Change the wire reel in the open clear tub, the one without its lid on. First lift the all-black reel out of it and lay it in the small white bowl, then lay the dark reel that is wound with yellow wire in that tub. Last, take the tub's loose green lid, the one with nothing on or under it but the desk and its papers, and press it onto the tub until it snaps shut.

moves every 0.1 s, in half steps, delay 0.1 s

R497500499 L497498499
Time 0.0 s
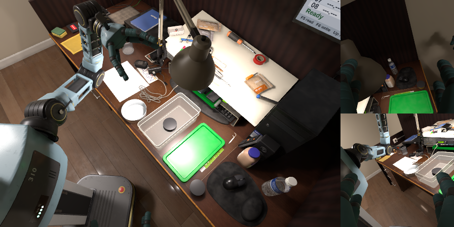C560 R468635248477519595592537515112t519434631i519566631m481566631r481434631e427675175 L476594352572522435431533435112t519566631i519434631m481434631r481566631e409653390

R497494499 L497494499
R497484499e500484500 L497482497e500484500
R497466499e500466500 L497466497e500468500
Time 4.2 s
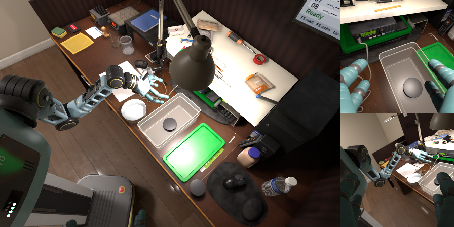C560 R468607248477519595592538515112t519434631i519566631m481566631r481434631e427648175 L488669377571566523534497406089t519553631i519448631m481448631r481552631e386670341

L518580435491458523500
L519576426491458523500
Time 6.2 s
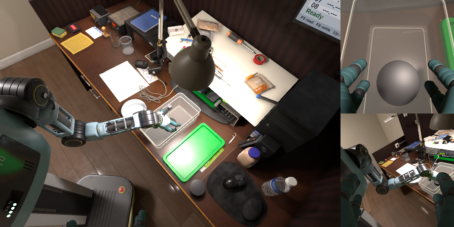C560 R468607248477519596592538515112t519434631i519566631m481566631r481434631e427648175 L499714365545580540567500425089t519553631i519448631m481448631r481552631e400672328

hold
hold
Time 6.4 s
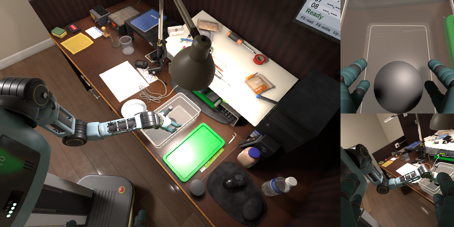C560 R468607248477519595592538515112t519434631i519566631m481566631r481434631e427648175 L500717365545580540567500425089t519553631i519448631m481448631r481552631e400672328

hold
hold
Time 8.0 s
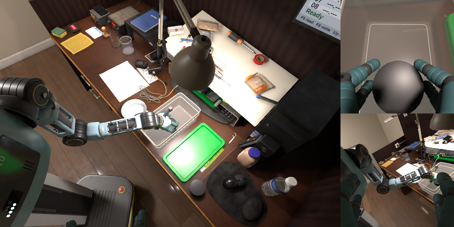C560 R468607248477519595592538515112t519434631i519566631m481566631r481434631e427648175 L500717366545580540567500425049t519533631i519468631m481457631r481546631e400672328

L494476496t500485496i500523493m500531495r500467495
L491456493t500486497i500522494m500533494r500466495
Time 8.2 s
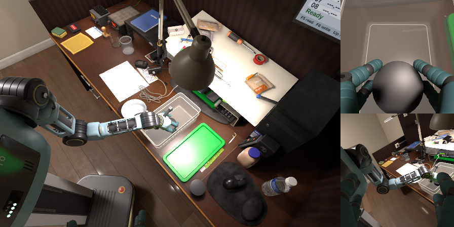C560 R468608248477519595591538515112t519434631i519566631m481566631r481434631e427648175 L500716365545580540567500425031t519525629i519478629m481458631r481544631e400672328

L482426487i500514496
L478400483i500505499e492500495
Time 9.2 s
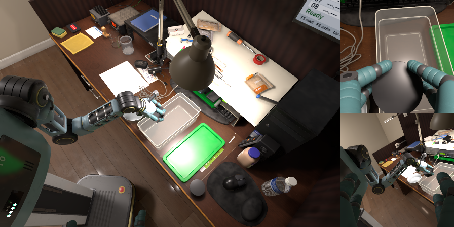C560 R468607248477519595592538515112t519434631i519566631m481566631r481434631e427648175 L481686367551580531552499415016t519520628i519487626m481458631r481544631e384671331

L403496554500546500500i500503499
L405498554502546499500t500501500i500498500m500529495r500470495
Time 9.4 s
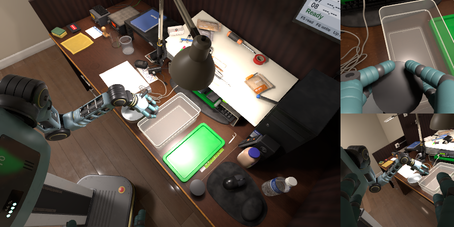C560 R468607248477519595592538515112t519434631i519566631m481566631r481434631e427648175 L473686372555580524541499409012t519518628i519490626m481458631r481544631e375668335

L408502550502546499500t500503501i500495502m500526496r500473497
L409510548500546500500t500504501i500493502m500524496r500475497
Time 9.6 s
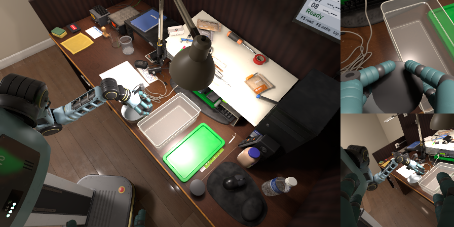C560 R468607248477519595592538515112t519434631i519566631m481566631r481434631e427648175 L466687376558580517529500404015t519519628i519488626m481458631r481544631e366665339

L409526543500536500500i500495502m500524497
L412544540500526500500t500501500i500500501m500527496r500473496
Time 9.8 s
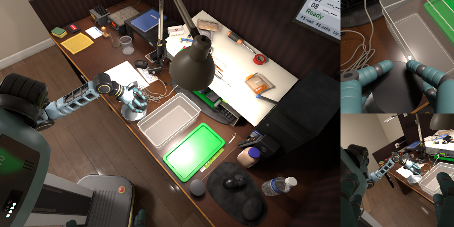C560 R468607248477519595592538515112t519434631i519566631m481566631r481434631e427648175 L459688379559580510517500401021t519521628i519484627m481458631r481544631e360661341

L423560534t500497499i500505498m500530494r500469495
L436564524t500496499i500506498m500532494r500468495
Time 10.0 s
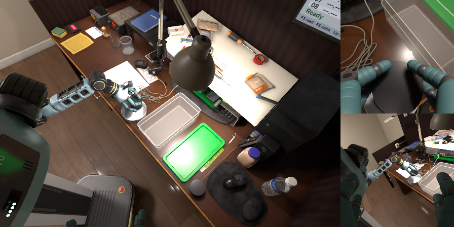C560 R468607248477519595592538515112t519434631i519566631m481566631r481434631e427648175 L453693382560580506511499401019t519521628i519486627m481458631r481544631e355657340

L456548515m500531494
Lt500499500i500501500r500469495
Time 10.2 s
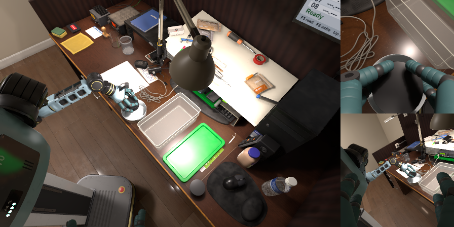C560 R468607248477519595592538515112t519434631i519566631m481566631r481434631e427648175 L450697383560580506511499401014t519519628i519489626m481458631r481544631e353657339

Lt500502501i500498501m500529496r500471496
L496500500500500500500t500503501i500496501m500526496r500473496
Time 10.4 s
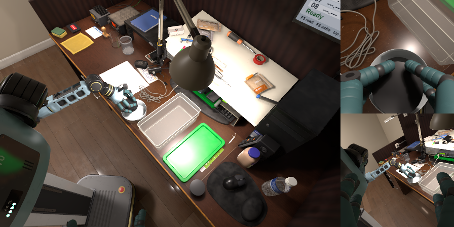C560 R468607248477519595592538515112t519434631i519566631m481566631r481434631e427648175 L448699384560580506511500401014t519518628i519489626m481458631r481544631e352656337

Lt500504501i500494502m500524497r500475497
Lm500523497r500476497
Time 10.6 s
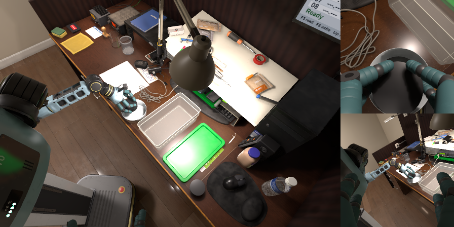C560 R468607248477519595592538515112t519434631i519566631m481566631r481434631e427648175 L448699384560580506511500401017t519520628i519487627m481458631r481544631e352656337

L500500500t500500499i500499500m500526496r500473497
L511518500t500497499i500504498m500529495r500470495
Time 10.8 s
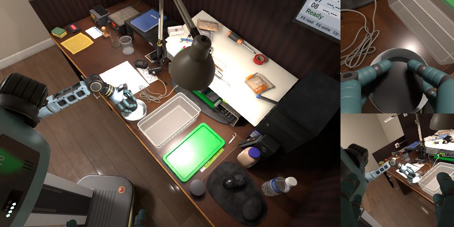C560 R468607248477519595592538515112t519434631i519566631m481566631r481434631e427648175 L448699384560580506511500401022t519522629i519484628m481458631r481544631e352656337

L523536500t500496499i500506498m500531495r500469495
L530554499500502500500m500532494r500468494
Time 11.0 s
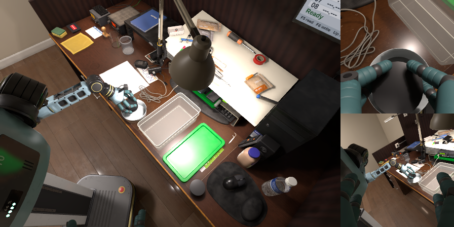C560 R468607248477519595592538515112t519434631i519566631m481566631r481434631e427648175 L449702384560580506511500401016t519519628i519487627m481458631r481544631e353657338

L529564497m500531494r500468495
L521564498t500501500i500499500m500529495r500470495
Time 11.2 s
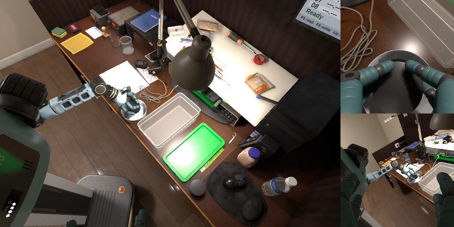C560 R468608248477519595592538514112t519434631i519566631m481566631r481434631e427648175 L452707384560580506510499401013t519518628i519489626m481458631r481544631e356659338

L515556499t500503501i500496501m500527496r500473496
L506544500t500504501i500495502m500525497r500475497
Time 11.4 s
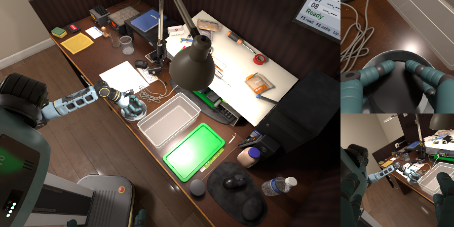C560 R468607248477519595592538514112t519434631i519566631m481566631r481434631e427648175 L454712384560580505510499400015t519519628i519488626m481458631r481544631e358660338

L504534499i500495502
L500520500t500499500i500501500m500528496r500472496
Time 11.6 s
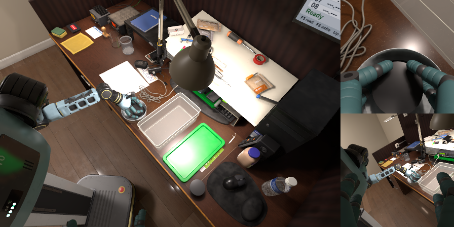C560 R468607248477519595592538515112t519434631i519566631m481566631r481434631e427648175 L454716384560580505510499400020t519522629i519485628m481458631r481544631e359661338

Lt500497499i500504498m500530495r500470495
Li500505498m500531495r500469495
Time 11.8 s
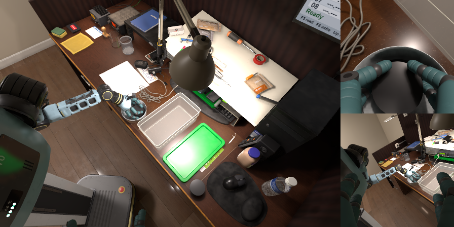C560 R468607248477519595592538515112t519434631i519566631m481566631r481434631e427648175 L455717384560580506510500400018t519520628i519486627m481458631r481544631e359661338

Li500503499
Li500501500m500530495r500470495
L497498499500500500500t500501501i500498501m500529496r500471496
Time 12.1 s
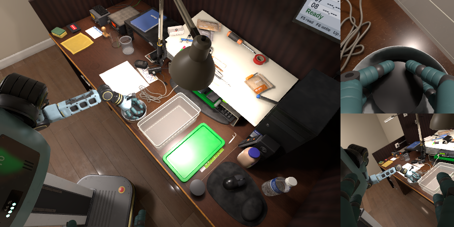C560 R468607248477519595592538515112t519434631i519566631m481566631r481434631e427648175 L455717384560580506510500400014t519519628i519489626m481458631r481544631e360661338

Lt500510503i500497502m500500501r500500501
Li500489503m500490499r500508499
Lt500507502i500489503m500488499r500510499
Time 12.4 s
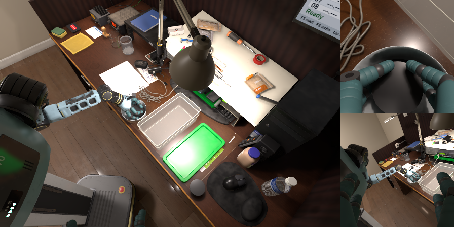C560 R468608248477519595592538515112t519434631i519566631m481566631r481434631e427648175 L454717384560580506510500400018t519522629i519488627m481457631r481544631e359661338

Li500489503m500488498r500511498
Li500491502m500489498r500503500
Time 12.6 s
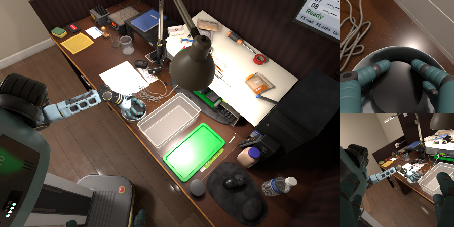C560 R468607248477519595592538515112t519434631i519566631m481566631r481434631e427648175 L454717384560580506510500400033t519528631i519479629m481450631r481551631e359661338

Lm500492498r500498500
Lm500493499r500496501
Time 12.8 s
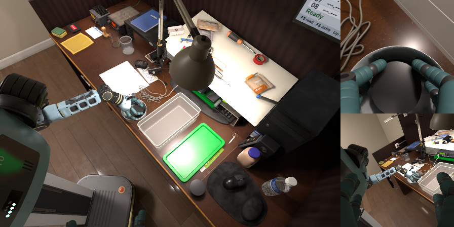C560 R468607248477519595592538515112t519434631i519566631m481566631r481434631e427648175 L454717384560580506510500400037t519529631i519476630m481449631r481552631e359661338

Lm500496500r500496501
Lm500500501
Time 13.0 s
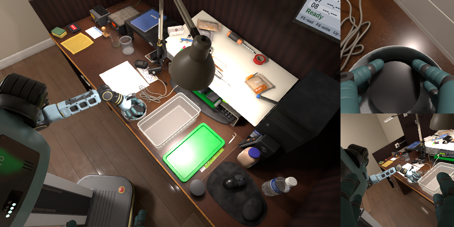C560 R468607248477519595592538515112t519434631i519566631m481566631r481434631e427648175 L454717384560580506510500400040t519529631i519473631m481447631r481549631e359661338

Lm500504501r500498501
Lm500508501r500501500
Lm500506500r500502499
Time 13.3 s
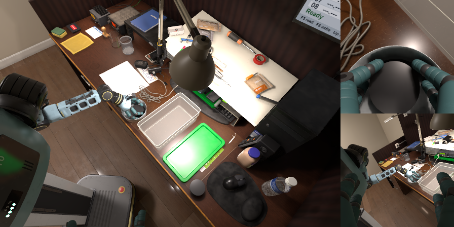C560 R468607248477519595592538515112t519434631i519566631m481566631r481434631e427648175 L454717384560580506510500400040t519529631i519472631m481448631r481547632e359661338

Lm500501500r500503499
hold
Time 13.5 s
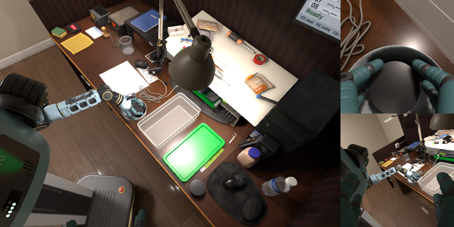C560 R468607248477519595592538515112t519434631i519566631m481566631r481434631e427648175 L454717384560580506510500400040t519529631i519472631m481451632r481549631e359661338

Lm500497499
L497494499m500498499
L495470498m500499500
L492438497
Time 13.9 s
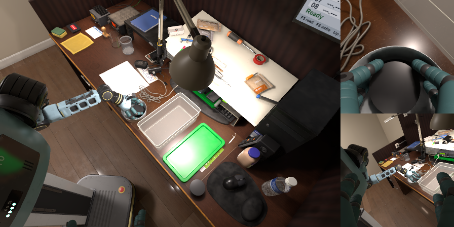C560 R468607248477519595592538515112t519434631i519566631m481566631r481434631e427648175 L454716384560580506510500400040t519529631i519472631m481449631r481549631e359661338

L497404486
L506382472502502499500
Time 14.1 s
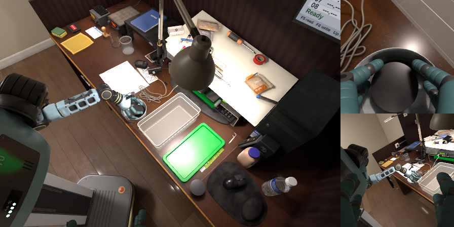C560 R468607248477519595592538515112t519434631i519566631m481566631r481434631e427648175 L454713384560580506510500400040t519529631i519472631m481449631r481549631e358660338

L524378450
L540386431502504499500e511504511
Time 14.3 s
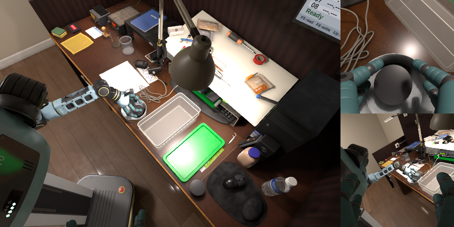C560 R468607248477519595592538515112t519434631i519566631m481566631r481434631e427648175 L455702381560580506509500400040t519529631i519472631m481449631r481549631e357659338

L558412411499506498500
L571440396499508498500
